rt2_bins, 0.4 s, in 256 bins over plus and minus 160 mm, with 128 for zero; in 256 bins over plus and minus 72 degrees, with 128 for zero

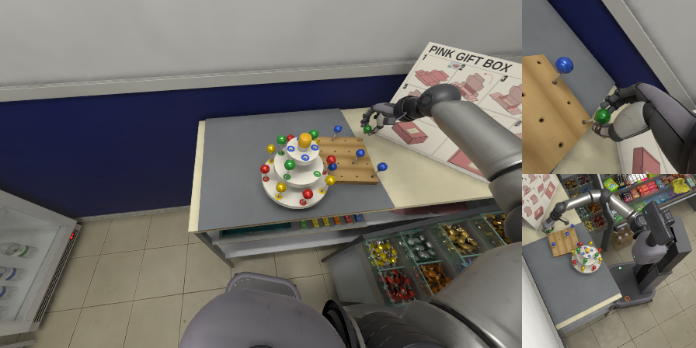R 632 -265 90, 2 7 -100, 94 33 5, 23, tips 12 21 104, 20 57 105, 5 57 105, -8 34 55. Base. Head 9 56. Camera 121 9 511, 55 9 -83, 16 -99 0

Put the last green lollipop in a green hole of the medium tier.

0 128 127 135 128 128 128 194 128 128 128 127 127 128 128 127 127 128 128 128 128 128 128 128 128
